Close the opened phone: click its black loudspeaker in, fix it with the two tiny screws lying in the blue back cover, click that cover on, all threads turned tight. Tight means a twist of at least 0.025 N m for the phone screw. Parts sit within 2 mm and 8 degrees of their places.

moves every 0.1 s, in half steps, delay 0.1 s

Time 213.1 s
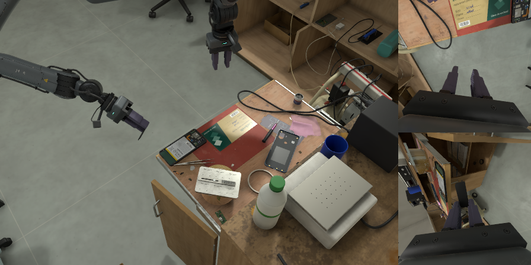C554 R451733428581552475450585515020e325667447 L516703469500600500404500474032e575608503

R519410544496460464500e491448471
R511414543497464466500e495452473
R504422541500468469500e496458477
R497428539502472472500e497462481
R491434539504476473500e499464483
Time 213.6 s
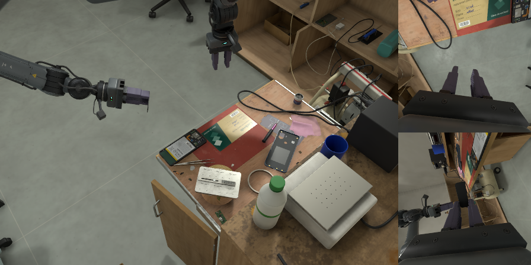C554 R455709440597523505477597499020e323653439 L516703469500600500404500474032e575608503

R489442536503478476500e498468486
R489448530503482482500e498472488
R489456527503486485500e498478491
R490464522502488487500e499482493
R490472516504492492500e499484496
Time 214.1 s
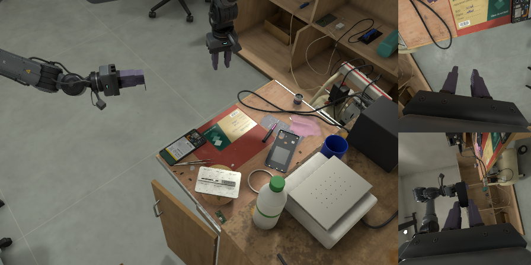C554 R452694449597504522496600499020e322645435 L516703469500600500404500474032e575608503

R493480511502494493500e499488496
R495488507
hold
hold
R500500500
hold
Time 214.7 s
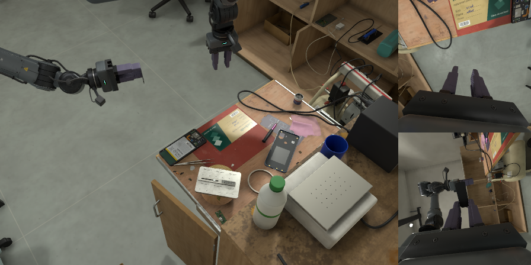C554 R450690451597500526500600500020e321642435 L516703469500600500404500474032e575608503

hold
R512502495 L502502490505498509500
R527504488 L506502476512498521500
R537504482 L510502468516498528500
R538504480 L510500465516498531500
R534506482 L507500465513498531500
